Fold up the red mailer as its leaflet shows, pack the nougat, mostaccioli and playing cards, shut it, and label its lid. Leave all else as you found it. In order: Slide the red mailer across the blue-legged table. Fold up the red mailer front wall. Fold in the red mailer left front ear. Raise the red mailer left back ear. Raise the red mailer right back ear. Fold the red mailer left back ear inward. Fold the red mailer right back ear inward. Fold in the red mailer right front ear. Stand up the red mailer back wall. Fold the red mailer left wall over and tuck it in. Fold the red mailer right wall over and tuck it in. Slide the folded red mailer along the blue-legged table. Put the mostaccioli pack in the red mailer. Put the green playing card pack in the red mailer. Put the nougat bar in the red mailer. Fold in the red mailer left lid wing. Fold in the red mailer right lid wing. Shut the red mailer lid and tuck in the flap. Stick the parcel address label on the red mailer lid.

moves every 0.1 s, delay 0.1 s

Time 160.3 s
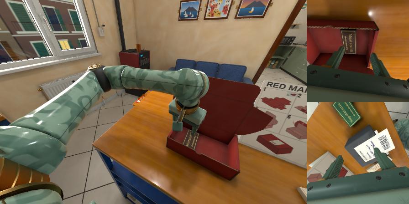C535 R666577233499599511423506437080e627539169 L532580321515597518430497572067e456532336 E531535

R535528469494477497503 L444497485494525509500e454505498
R529526474495481498500 L443497485494525509500e455505495
R522520480496486498500 L444497486495524508500e457502491
R512510490498493498500 L453497488495520507500
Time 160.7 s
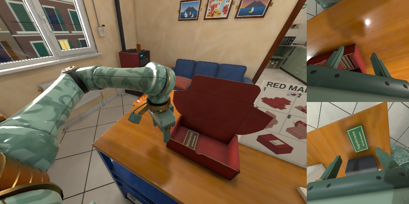C535 R681588220498600502448501415088e628541171 L508579315508599506462497592070e435534334 E531535

R503503497499498498500 L464498490496516506500
L480499494498509504500
L493499498499503502500
R501500500
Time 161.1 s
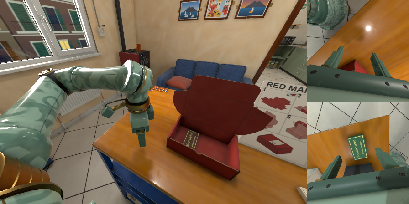C535 R684591218500600500453500412088e628541172 L493578311501600501484500599070e423535331 E531535

hold
E498501
E484503
E458508
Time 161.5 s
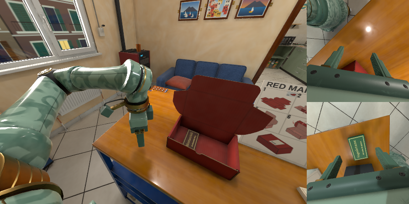C535 R684591218500600500453500412088e628541172 L492578311500600500485500599070e423534331 E531535

E425515
E394521
E370526
E357528
